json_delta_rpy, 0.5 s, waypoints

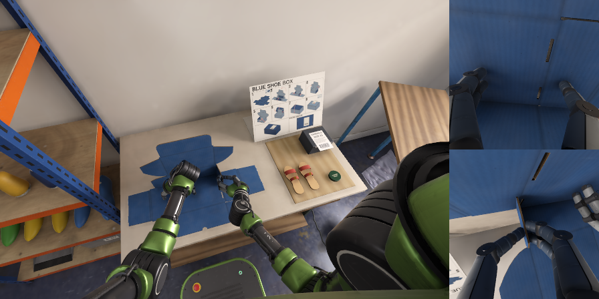R 507 -129 64, 82 33 -46, -29 94 17, 0, tips 0 -6 145, 12 8 146, -12 10 146. L 506 80 18, 10 -2 -99, 2 100 -1, 120, tips 0 69 146, 12 -68 147, -12 -68 146. Base. Head -16 56. Camera 96 -20 928, 54 -15 -83, -28 -96 0

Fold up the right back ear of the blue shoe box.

{"right": {"position": {"x": 25.4, "y": -2.1, "z": 15.0}, "rotation": {"roll": 0.1, "pitch": 10.5, "yaw": -0.4}, "thumb": {"thumb_x": 0.0, "thumb_y": 11.5, "thumb_z": -5.8}, "index": {"index_x": 0.0, "index_y": -8.2, "index_z": -3.8}, "middle": {"middle_x": 0.0, "middle_y": -9.8, "middle_z": -4.0}}, "left": {"position": {"x": -0.1, "y": 0.9, "z": -12.7}, "rotation": {"roll": 0.8, "pitch": -0.3, "yaw": 1.4}, "grip": 0.84, "thumb": {"thumb_x": 0.0, "thumb_y": -10.7, "thumb_z": 2.6}, "index": {"index_x": 0.0, "index_y": 23.1, "index_z": 5.2}, "middle": {"middle_x": 0.0, "middle_y": 0.4, "middle_z": -0.1}}, "base": {"forward": 0.0, "left": -0.7, "turn_left": 0.0}, "head": {"pan": 0.1, "tilt": 0.0}}
